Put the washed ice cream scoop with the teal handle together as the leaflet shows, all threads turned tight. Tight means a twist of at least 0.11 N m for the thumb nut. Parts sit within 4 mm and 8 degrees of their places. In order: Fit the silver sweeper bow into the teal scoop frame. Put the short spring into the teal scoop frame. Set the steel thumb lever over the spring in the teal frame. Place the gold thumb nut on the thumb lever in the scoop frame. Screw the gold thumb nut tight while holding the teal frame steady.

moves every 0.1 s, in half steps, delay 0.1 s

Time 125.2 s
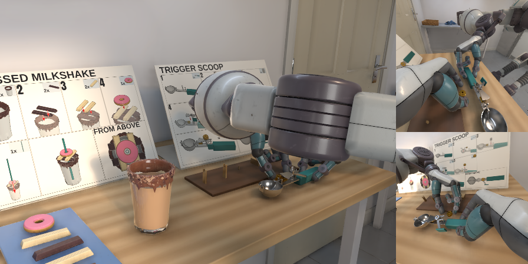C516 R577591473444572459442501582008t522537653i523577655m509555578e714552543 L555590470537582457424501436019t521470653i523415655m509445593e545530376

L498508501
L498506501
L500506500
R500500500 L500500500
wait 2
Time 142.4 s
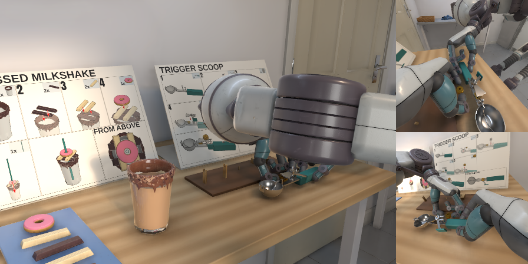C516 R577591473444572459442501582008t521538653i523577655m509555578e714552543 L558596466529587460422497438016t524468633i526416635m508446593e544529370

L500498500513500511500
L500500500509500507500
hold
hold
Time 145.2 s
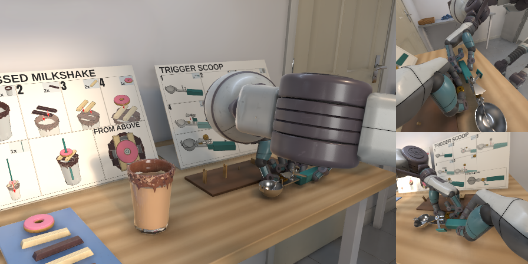C516 R577591473444572459442501582008t521538653i524577655m509555578e714552543 L557597467524591467422497438008t524463633i526423635m508445593e544528365

L500502500t500498498i500502498m500500497
Lt501496497i501504497m500501496
L500502500t501495498
Lt501495499i501505499m501500496
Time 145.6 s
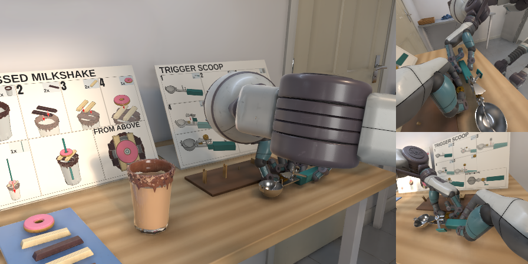C516 R577591473444572459442501582008t521538653i524577655m509555578e714552543 L557597467524591467422497438007t524462632i527425634m508446591e544528365

L500502500m501500496
Lt500495499i500506498m500500496
Lt500494499m500500496
Li501506498m500500496
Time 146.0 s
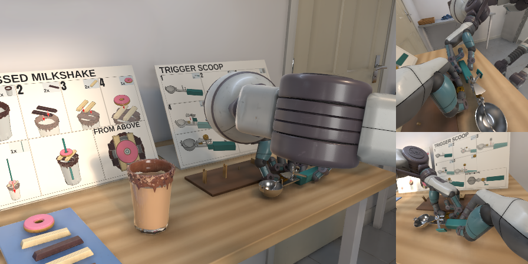C516 R577591473444572459442501582008t521538653i524577655m509555578e714552543 L557597467524591467422498438006t524462632i527425635m509446586e544528365

hold
Lm500500496
hold
hold
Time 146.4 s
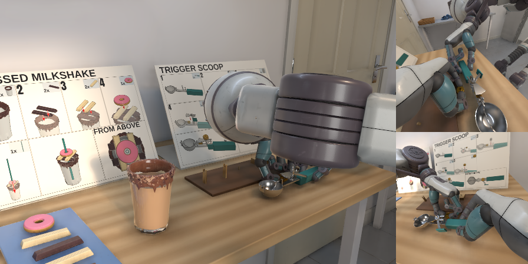C516 R577591473444572459442501582008t521538653i524577655m509555578e714552543 L557597467524591467422498438006t524462633i527425635m509446581e544528365

L500500500t501494498m500498498
L500498500
L500496500
L500492500
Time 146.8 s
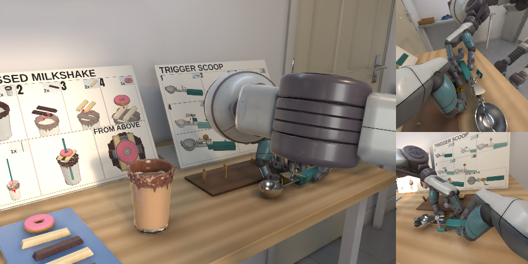C516 R577591473444572459442501582008t521538653i524577655m509555578e714552543 L557596467524591467422497438007t524462633i527425636m509444578e544528365

L500488500
L500486500
L500486500
L499486498
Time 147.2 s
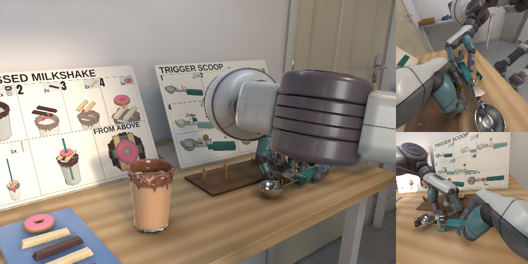C516 R577591473444572459442501582008t521538653i524577655m509555578e714552543 L557594467524591467422497438007t524462633i527425636m509444578e544527365

hold
hold
hold
L498488501504496502500
L495476499506490506500
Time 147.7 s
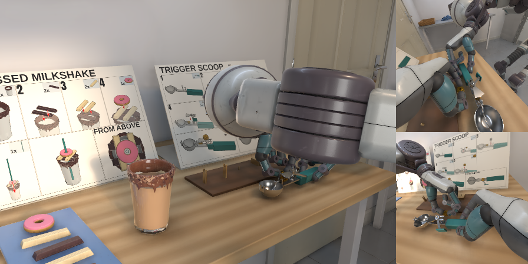C516 R577591473444572459442501582008t521538653i524577655m509555578e714552543 L557593466524591467422497438007t524462633i527425636m509444578e544526364

L485468490510482508500
L479470484513476511500
L472474479514470515500
L470482476515468517500
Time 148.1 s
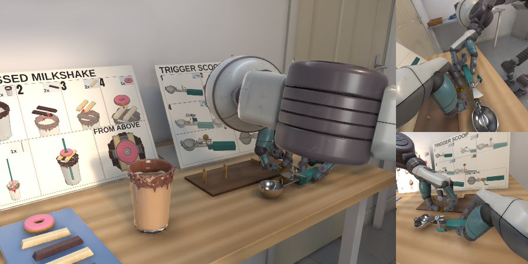C516 R577591473444572459442501582008t521538653i524577655m509555578e714552543 L555587465521594475430497429007t524462633i527425636m509444578e544523355

R500500500 L469488474515466517500
Rt505533487 L469490472513466518500
L471492471511466519500
L471494471511468519500
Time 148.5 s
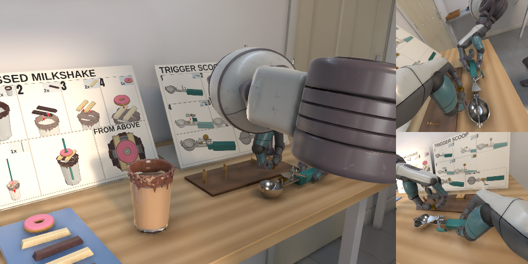C516 R577591473444572459442501582008t521538653i524577655m509555578e714552543 L548584461514598488449497414007t524462633i527425636m509444578e545520338

L472496468509466520500
L471498466507466519500
L473498465507466519500e517506434
L473498465507466519500
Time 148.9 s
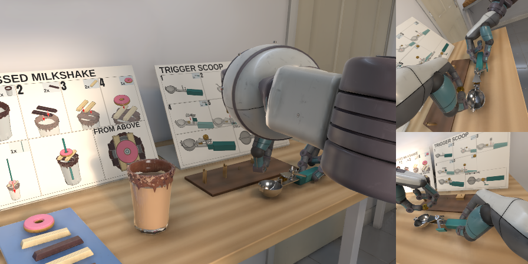C516 R577591473444572459442501582008t522538653i524577655m509555578e714552543 L541584454502600496472497404007t524462633i527425636m509444578e549519322

L472502463505466520500
L474502464503466521500
L477502465501466522500
L481502463499468522500
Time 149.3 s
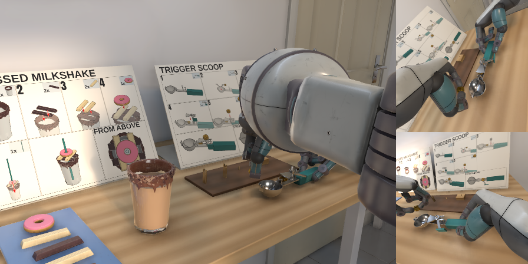C516 R577591473444572459442501582008t522538653i524577655m509555578e714552543 L535584447488599498497498400007t524462633i527425636m509444578e552520310

L481504460494468522500
L484504461494468522500
L484504461495466524500
L486504460494466525500
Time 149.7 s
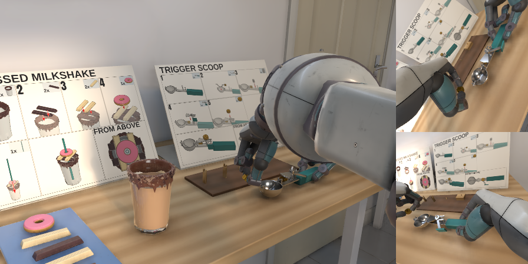C516 R577591473444572459442501582008t522538653i524577655m509555578e714552543 L530584439474596492521497402007t524462633i527425636m509444578e555521304

L487506461491468524500e499504498
L488508463489470525500e495504507
L489510465487470526500
L491510466485472525500
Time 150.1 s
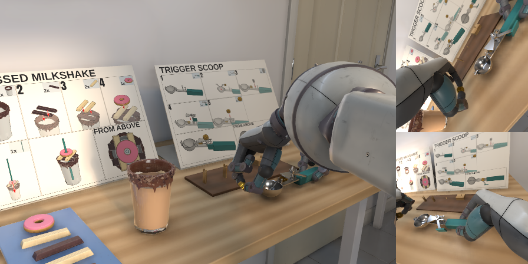C516 R577591473444572460442501582008t522538653i524577655m509555578e714552543 L527585430462590480543499410007t524462633i527425636m509444578e555522303

L494510466483472526500
L495512468480474526500
L497514471478476527500
L498514473477478528500
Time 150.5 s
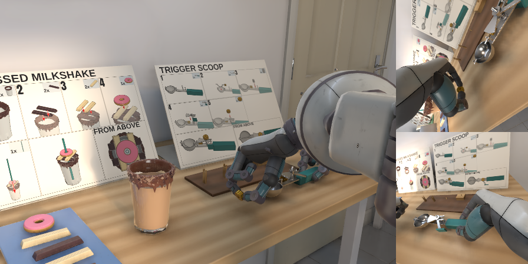C516 R577591473444572460442501582008t522538653i524577655m509555578e714552543 L525587422452580463560500420007t524462633i527425636m509444578e553519309

L499516475475478529500
L500518479474482527500
L500520484471486526500t501495499i501507496
L500520488471490526500
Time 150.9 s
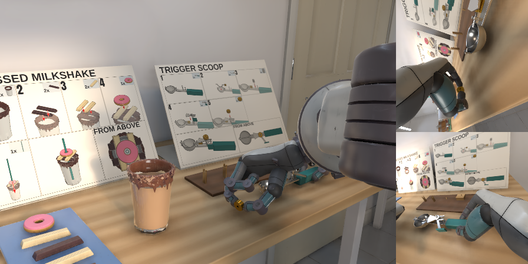C516 R577591473444572460442501582008t522538653i524577655m509555578e714552543 L524589416445563445571501430007t524462633i527425636m509444578e549516322

L501514495480494517500e489502560
hold
hold
hold
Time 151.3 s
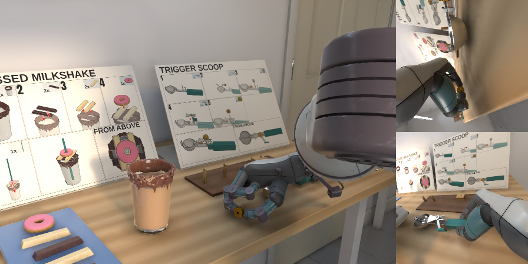C516 R577591473444572459442501582008t522538653i524577655m509555578e714551543 L524591415441548435574501433007t525462633i527425635m509444578e547515332

hold
L500500500
L500502500
L499506498
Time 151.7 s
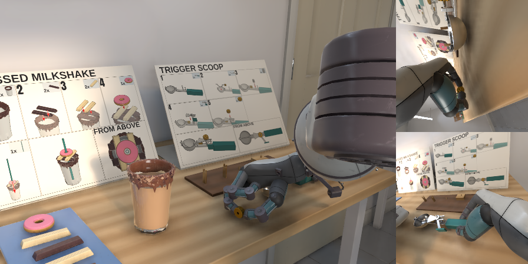C516 R577591473444572459442501582008t522538653i524577655m509555578e714551543 L524591414441548435574500433007t525462633i527425635m509444578e547515333

L500508500
L500508500
L500506500
L500506500
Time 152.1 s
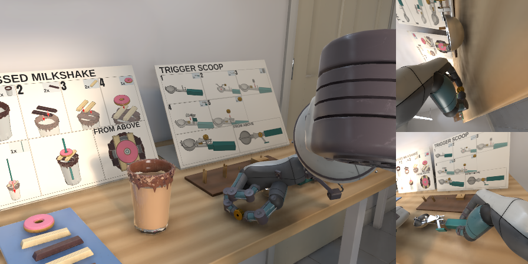C516 R577591473444572460442501582008t522538653i524577655m509555578e714551543 L524592414441548435574500433007t525462633i527425635m509444578e547515333

hold
L500504500
L500504500
L502504499
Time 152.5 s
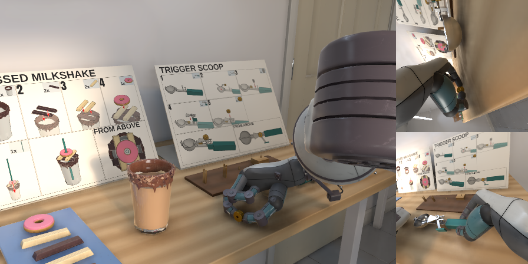C516 R577591473444572460442501582008t522538653i524577655m509555578e714551543 L524593414441548435574500433007t525462633i527425635m509444578e547516333

L502504499
L500504500
L500500500
hold
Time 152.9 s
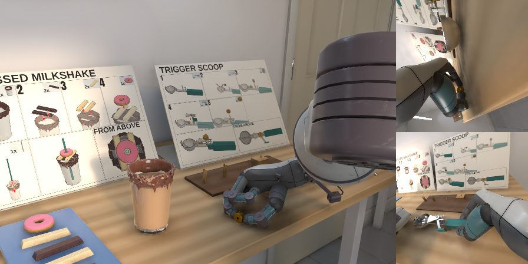C516 R577591473444572460442501582008t522538653i524577655m509555578e714551543 L524594414441548435574500433007t525462633i527425635m509444578e547516334

hold
hold
hold
hold
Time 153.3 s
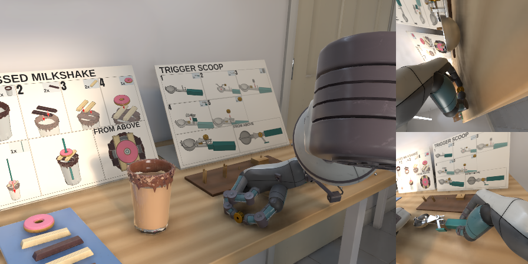C516 R577591473444572460442501582008t522538653i524577655m509555578e714551543 L524594414441548435574500433007t525462633i527425635m509444578e547516334

Li501506497
Lt500498499i500503499
Lt500501500i500499500
hold
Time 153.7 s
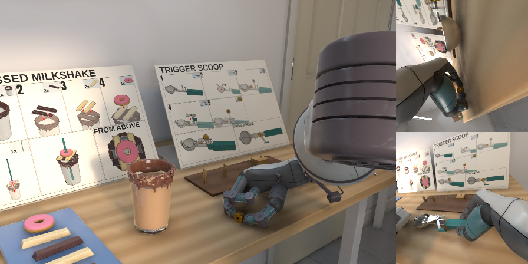C516 R577591473444572460442501582008t522538653i524577655m509555578e714551543 L524594414441548435574500433007t525462633i527425635m509444578e547516334

Lt500501500i500499500
Lt500501500i500499500
Lt500502500i500498500
Lt500506500i499493499m500501502
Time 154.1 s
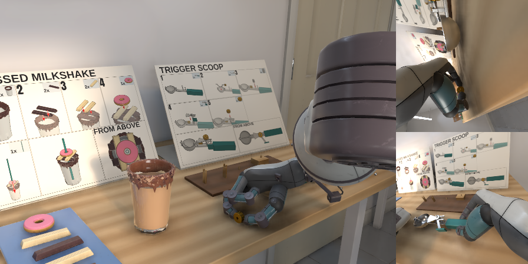C516 R577591473444572460442501582008t522538653i524577655m509555578e714551543 L524594414441548435574500433010t525464634i526424635m509444578e547516334

Li499492500m500501507
Lt500503500i499494500
Lt500499500m500500507
Lm500500507
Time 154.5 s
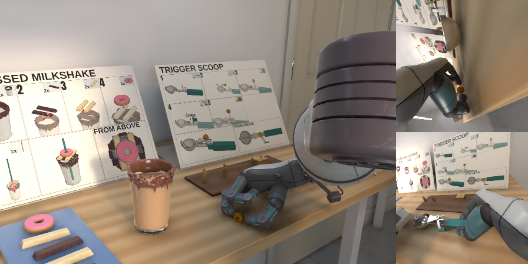C516 R577591473444572460442501582008t522538653i524577655m509555578e714551543 L524594414441548435574500433018t525469633i526416635m509445584e547516334

Lm500500507
Lm500501505
hold
Lt500501500i500499500
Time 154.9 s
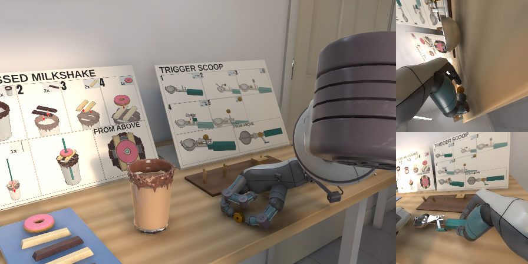C516 R577591473444572460442501582008t522538653i524577655m509555578e714551543 L524594414441548435574500433017t524468633i525416635m509446592e547516334

L499498498502500499500t500502500i500498500
L498496497505500497500
L499494494512500488500
L499494494518500483500
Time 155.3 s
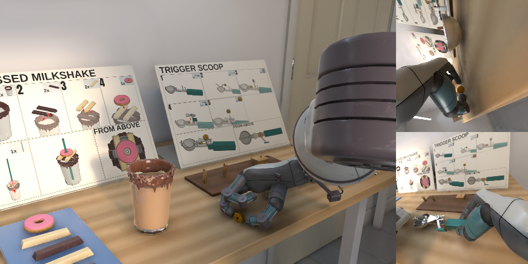C516 R577591473444572459442501582008t522538653i524577655m509555578e714551543 L524594414442549435574501433019t524469633i525414635m509446592e547516332

L499492494523500480500
L499492494527500475500
L497494495529500474500
L497496495529500474500
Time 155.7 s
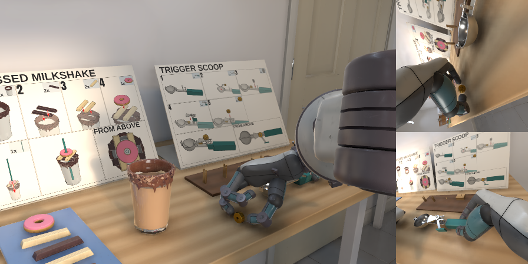C516 R577591473444572459442501582008t522538653i524577655m509555578e714552543 L524593413450566444574500433019t524469633i525414635m509446592e550518319

L498498497528500472500
L498498497528500472500
L497498499529500474500
L497500499529500474500
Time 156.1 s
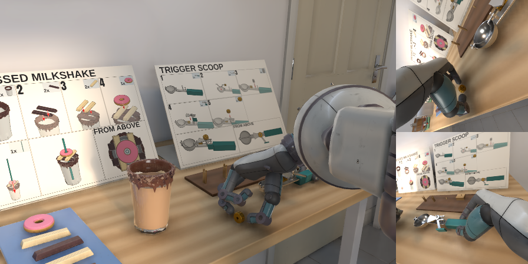C516 R577591473444572459442501582008t522538653i524577655m509555578e714552543 L524593413465584459575499433019t524469633i525414635m509446592e554523305

L499500498529500474500
L498498497529500474500
L498500497529500474500
L498500497529500474500
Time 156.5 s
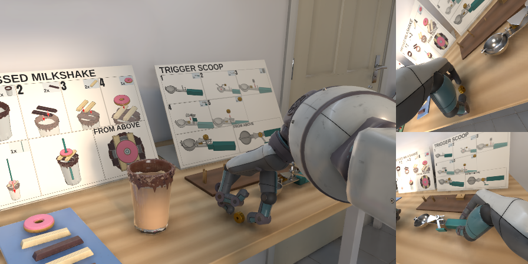C516 R577591473444572459442501582008t522538653i524577655m509555578e714552543 L525593414481596477574499433019t524469633i525414635m509446592e559528293

L498500497529500474500
L497500499530500473500
L497502499529500471500
L497502499528500472500
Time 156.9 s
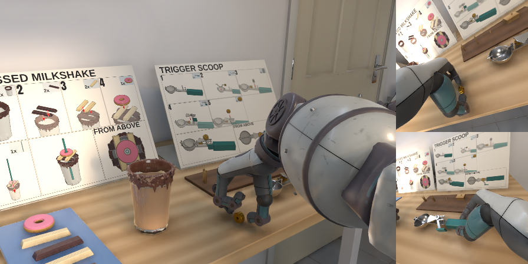C516 R577591473444572459442501582008t522538653i524577655m509555578e714552543 L525594414503600500574498433019t524469633i525414635m509446592e566536282

L499502498529500474500
L499502498529500474500
L498502497529500474500
L498502497529500474500
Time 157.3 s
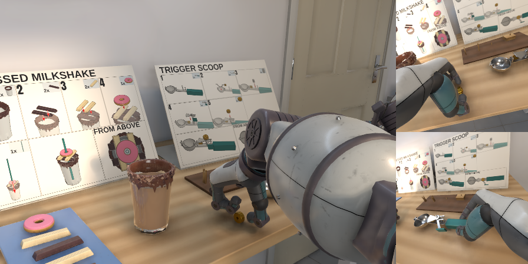C516 R577591473444572459442501582008t522538653i524577655m509555578e714551543 L526594415519597518574498432019t524469633i525414635m509446592e570540277

L499504498529500474500
L499504498528500472500
L497504499528500472500
L497504499529500474500
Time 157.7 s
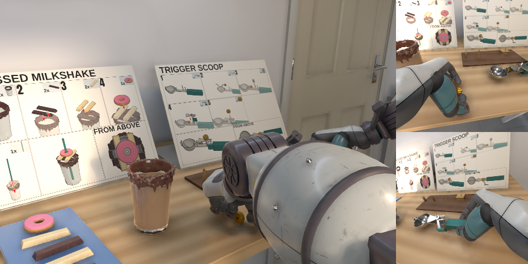C516 R577591473444572460442501582008t522538653i524577655m509555578e714551543 L526594415536586536573498432019t524469633i525414635m509446592e573543273

L500504500529500474500
L500504500529500474500
L499502498522500478500e501500497
L499500498514498487500
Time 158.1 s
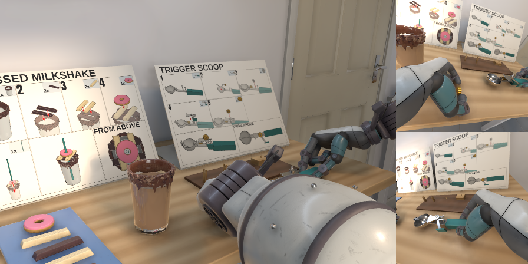C516 R577591473444572460442501582008t522538653i524577655m509555578e714551543 L527594416551569552572498431019t524469633i525414635m509446592e575546272

L500500500506500494500
hold
hold
hold
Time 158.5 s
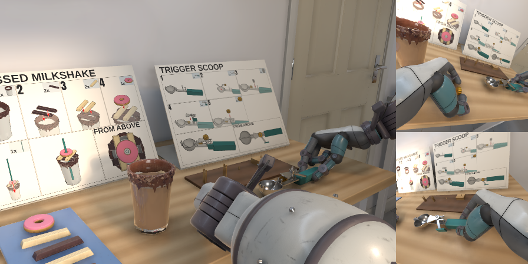C516 R577591473444572460442501582008t522538653i524577655m509555578e714551543 L527594416555562556572498431019t524469633i525414635m509446592e575545272

hold
hold
L503500501
hold
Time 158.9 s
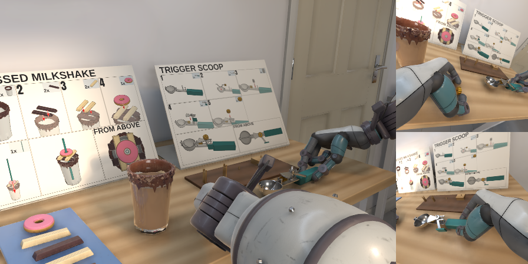C516 R577591473444572460442501582008t522538653i524577655m509555578e714551543 L527594416555562556572498431019t524469633i525414635m509446592e575545272

hold
hold
L499502498t500498500i500502500
L498504497t500498499i500502499
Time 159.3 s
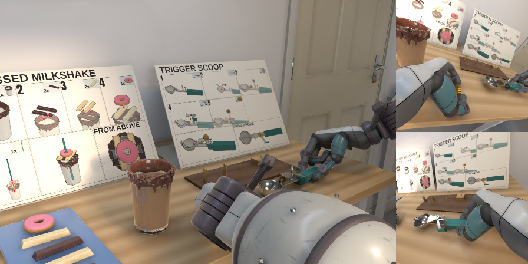C516 R577591473444572460442501582008t522538653i524577655m509555578e714551543 L527594416555562556572498431019t524469633i525414635m509446592e575546271

L496506498t500499500i500501500
L496506498
L499504498502502499500t500498500i500502500m500500499
L499504498t500496499i501505499m500500496
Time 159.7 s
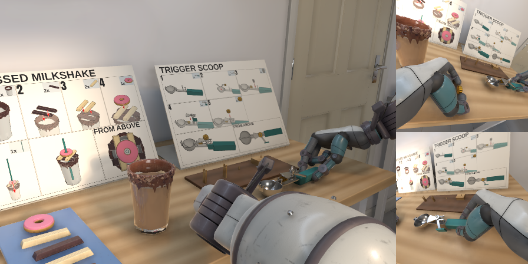C516 R577591473444572460442501582008t522538653i524577655m509555578e714551543 L527595416555562556572498431017t524468633i525415635m509446592e575546272

L500504500500500500500t500494498i501506498
L500504500t500501500i500499500m500500502
L500500500500500500500
hold
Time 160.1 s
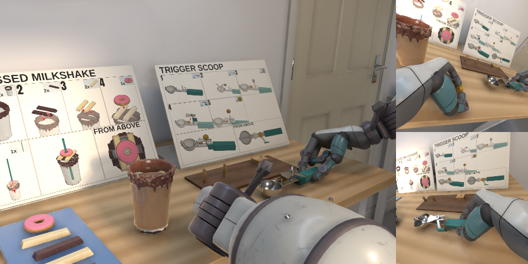C516 R577591473444572460442501582008t522538653i524577655m509555578e714551543 L526595416555562556572498431010t525464632i526420634m509446590e575546272

Lm500499503
hold
Lm499499502
hold
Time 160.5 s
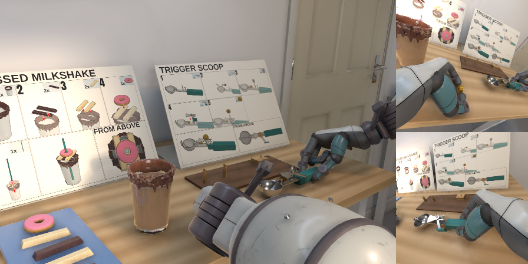C516 R577591473444572460442501582008t522538653i524577655m509555578e714551543 L526595415555562556572499431016t524467633i526416635m509446594e575546272

Lm499500500
L500500500495500503500m500500499
L500500500492500507500
L501500502492498507500m501500498
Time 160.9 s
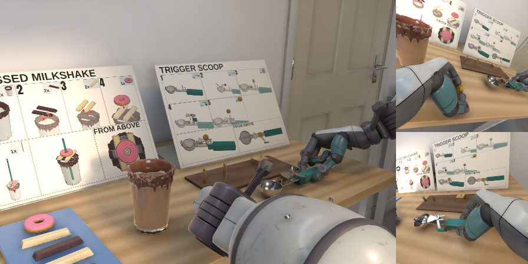C516 R577591473444572460442501582008t522538653i524577655m509555578e714551543 L526595415555563555572498431016t525467633i526416635m508445595e575545272

L503504501494498506500
hold
hold
hold
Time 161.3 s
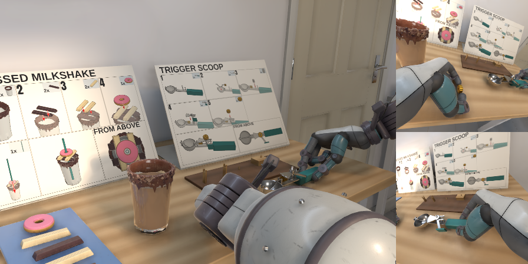C516 R577591473444572460442501582008t522538653i524577655m509555578e714551543 L527596415552567553573498431016t525467633i526416635m509445593e575545271

Lt499497500i500503500
Lt499495500i500504500
Lt500496500
Lt500497500i500504500
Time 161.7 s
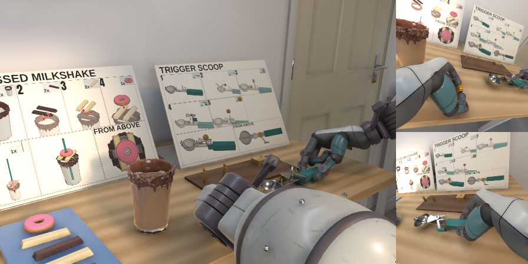C516 R577591473444572460442501582008t522538653i524577655m509555578e714551543 L527596415552567553573498431012t524464633i526419635m509445593e575545271

Li500504500
Li500504500
Lt500498500i500504500
Lt500501500i500501500
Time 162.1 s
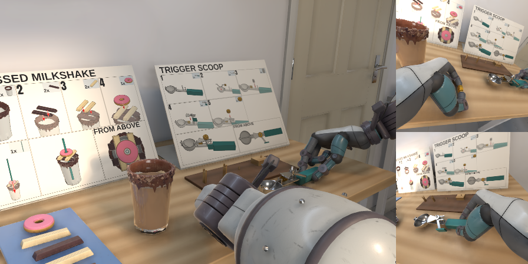C516 R577591473444572460442501582008t522538653i524577655m509555578e714551543 L526596415552567553573498431008t524462633i526423635m509445593e575545271

Lt501498498i501502498m500500497
Lt501495497i501505497m500501496
hold
Lt501494498i501506498m500500496
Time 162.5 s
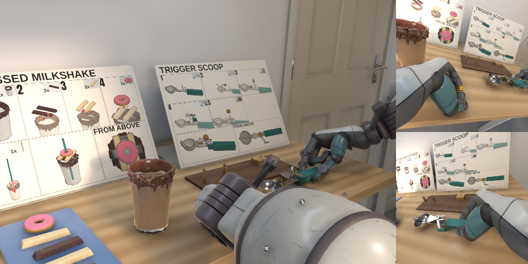C516 R577591473444572460442501582008t522538653i524577655m509555578e714551543 L526596415552567553573498431007t524462632i527424634m509445590e575545271

L500500500m500500496
Lm500500496
Lt500494499m500500496
L501496502t500496499i500504499m500500496
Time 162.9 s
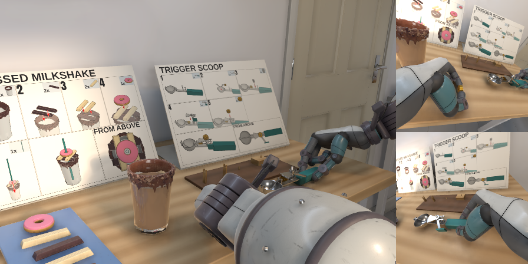C516 R577591473444572460442501582008t522538653i524577655m509555578e714551543 L526596415552567553573498431006t525461632i527425634m509446586e575545271

R500502500 L502488503498500501500m500500496
R500504500 L502478508494502506500m500500496
R500506500 L504472511491502512500t500498499i500502499m500499497
R500508500 L507470519485504518500m500499499
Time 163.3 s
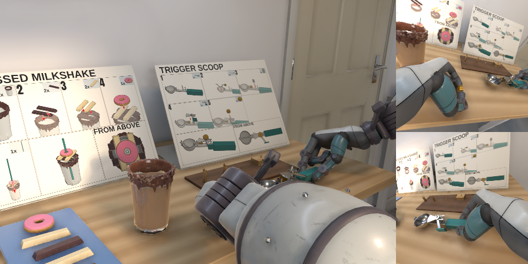C516 R577591473444572460442501582008t522538653i524577655m509555578e714552543 L527594416551569552572498431006t524461633i526424635m509446581e575545272

R500510500 L511470526481508523500m500499501
R500514500 L511472531478510527500i501503499
R500516500 L512476532478510529500t501498500m500500501
R500516500 L513478534478510529500
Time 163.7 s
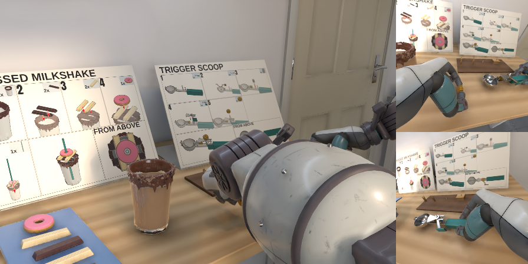C516 R577591473443572460442500582008t523538653i524577655m509555578e714552543 L528588420541582540569500428007t524462632i526424635m509444580e571541276

Rt503532488 L517480537479512531500i500503499m500501501
L519482537480514530500
L522484538482514529500
L522486538483514531500
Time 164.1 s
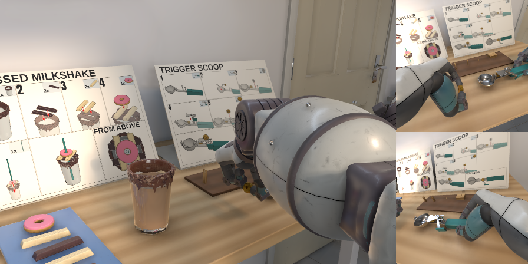C516 R577591473443572460442500581008t523538653i524577655m509555578e715552543 L531584427525594524562503422007t524462633i527424635m509445581e566535283

L524488537483514531500
L524488537483514531500
L524490537483514531500e475468549
L527490538483516531500
